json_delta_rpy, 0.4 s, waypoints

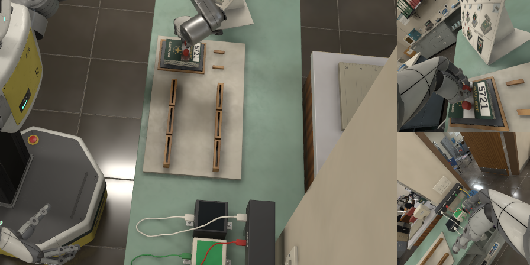R 387 -431 373, 53 76 -37, 73 -64 -26, 104, tips 9 -10 133, 25 112 135, 7 113 135, -11 113 131. L 523 402 82, 1 0 -100, 49 -87 1, 8, tips 16 -36 134, 26 -61 136, 7 -61 134, -11 -47 60. Base. Camera 719 -833 1799, -4 46 -89, 97 22 7

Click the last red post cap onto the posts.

{"right": {"position": {"x": 1.7, "y": 1.0, "z": 0.0}, "rotation": {"roll": -0.1, "pitch": 0.1, "yaw": 0.0}}, "left": {"position": {"x": 1.1, "y": 0.3, "z": 2.5}, "rotation": {"roll": -0.1, "pitch": 0.1, "yaw": 0.0}, "grip": 0.00, "thumb": {"thumb_x": 0.0, "thumb_y": -19.5, "thumb_z": -7.0}, "index": {"index_x": -3.1, "index_y": 10.6, "index_z": -4.1}, "middle": {"middle_x": -0.1, "middle_y": 7.0, "middle_z": -3.0}, "ring": {"ring_x": 0.0, "ring_y": 0.7, "ring_z": 0.3}}}
